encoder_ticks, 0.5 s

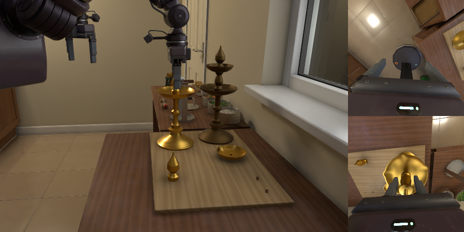R joints -27 134 20 114 -60 28 11, 440 -328 223, 0 -1 -100, 78 63 -1, 42. L joints 159 9 -135 122 -30 45 -161, 373 43 285, 0 0 -100, 0 -100 0, 110. Torso joints 733. Base. Camera -330 -824 409, 80 52 -31, 55 -84 1
1737,3574,2279,3343,1364,2369,2176,42,3861,2152,512,3435,1704,2560,219,110,733,0,0,2048

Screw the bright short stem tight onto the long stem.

1744,3572,2270,3346,1372,2369,1422,42,3860,2152,512,3435,1704,2560,219,110,733,0,0,2048
